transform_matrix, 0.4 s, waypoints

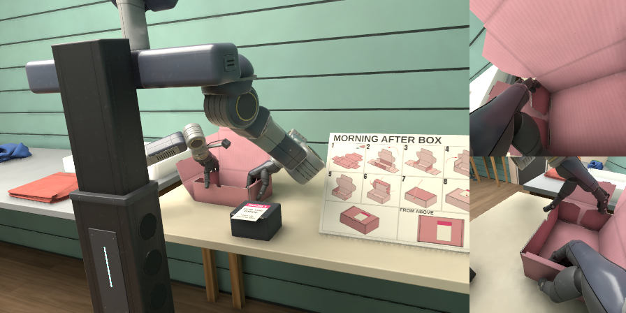R 454 -83 31, -47 0 -88, 5 100 -2, 5, tips 17 38 123, 20 58 125, 4 58 124, -12 67 121, -27 58 109. L 484 105 68, 6 3 -100, -96 -28 -6, 96, tips 15 36 106, 21 -130 107, 4 -129 109, -13 -131 104, -31 -125 84. Base. Camera -767 -640 532, 86 44 -25, 43 -90 -8
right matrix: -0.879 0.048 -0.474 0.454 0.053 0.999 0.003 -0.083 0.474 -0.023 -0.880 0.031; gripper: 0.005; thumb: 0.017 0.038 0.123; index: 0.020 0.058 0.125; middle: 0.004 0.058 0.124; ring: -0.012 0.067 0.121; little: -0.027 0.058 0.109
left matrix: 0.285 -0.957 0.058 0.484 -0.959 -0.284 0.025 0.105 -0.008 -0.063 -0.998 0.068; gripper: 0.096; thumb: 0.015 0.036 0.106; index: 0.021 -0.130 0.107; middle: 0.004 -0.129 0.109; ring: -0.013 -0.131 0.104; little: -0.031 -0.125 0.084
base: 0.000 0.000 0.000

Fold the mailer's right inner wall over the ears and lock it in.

right matrix: -0.847 0.056 -0.529 0.452 0.064 0.998 0.002 -0.085 0.528 -0.032 -0.849 0.013; gripper: 0.000; thumb: 0.017 0.047 0.120; index: 0.020 0.053 0.123; middle: 0.004 0.057 0.124; ring: -0.012 0.068 0.121; little: -0.028 0.058 0.109
left matrix: 0.288 -0.956 0.059 0.485 -0.958 -0.287 0.027 0.105 -0.009 -0.064 -0.998 0.067; thumb: 0.016 0.035 0.106; middle: 0.004 -0.130 0.108; ring: -0.012 -0.131 0.104; little: -0.030 -0.125 0.083
